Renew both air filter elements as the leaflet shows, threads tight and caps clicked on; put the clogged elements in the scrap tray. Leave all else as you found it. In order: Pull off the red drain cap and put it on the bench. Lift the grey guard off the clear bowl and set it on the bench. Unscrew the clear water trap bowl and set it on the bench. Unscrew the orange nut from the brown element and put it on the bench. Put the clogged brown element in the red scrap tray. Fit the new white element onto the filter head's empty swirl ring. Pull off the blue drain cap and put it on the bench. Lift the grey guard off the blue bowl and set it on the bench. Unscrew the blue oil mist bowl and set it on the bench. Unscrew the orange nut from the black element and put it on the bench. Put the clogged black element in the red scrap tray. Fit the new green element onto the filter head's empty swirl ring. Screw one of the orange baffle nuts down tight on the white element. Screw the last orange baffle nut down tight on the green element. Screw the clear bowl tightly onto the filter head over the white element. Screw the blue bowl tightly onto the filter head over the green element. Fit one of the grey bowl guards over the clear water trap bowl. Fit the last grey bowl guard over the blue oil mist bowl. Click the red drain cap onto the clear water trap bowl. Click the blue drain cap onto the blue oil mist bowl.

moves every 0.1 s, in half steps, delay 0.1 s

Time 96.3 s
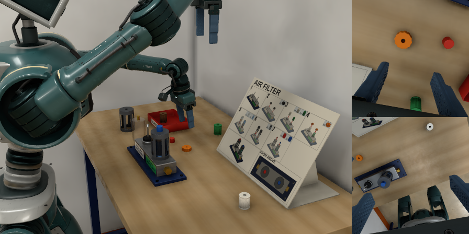C521 R514546531499600500525500403110e486525470 L505639601516598507458500591062e433584633

L546500383501526494500
L544500383501528494500
L547502385501528492500
L546504383501528492500
L546504383501528492500
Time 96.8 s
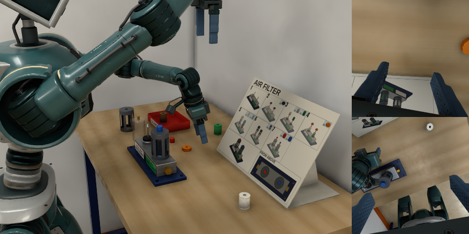C521 R514546531500600500525500403110e486525470 L518640569524597504483501599062e452587617

L546504383499528492500e560498421
L546506381499528494500
L546506381499528492500
L544508383499526492500
L546510383499526492500
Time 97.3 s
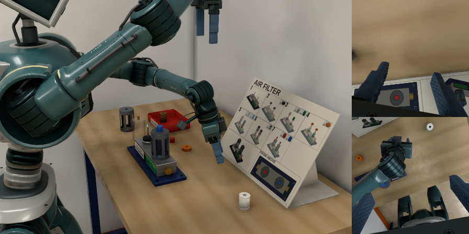C521 R514546531500600500525500403110e486525470 L532641533530595496512501599062e467588592

L546512383497528492500
L540514396497528492500
L531514419497528492500
L521514445497524492500
L514514468497520492500
